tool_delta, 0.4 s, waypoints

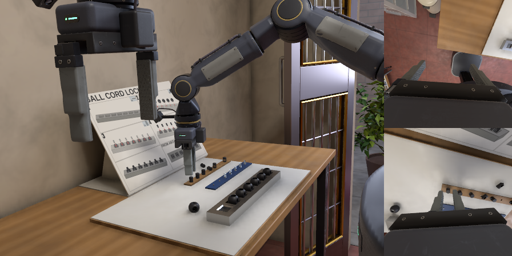R -20 316 981, 0 100 0, 24 0 97, 23. L -86 71 418, 0 100 0, 45 0 89, 110. Camera 369, -1 20 98, 100 5 0

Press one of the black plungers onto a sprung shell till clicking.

R500501516500500499500 L500500500
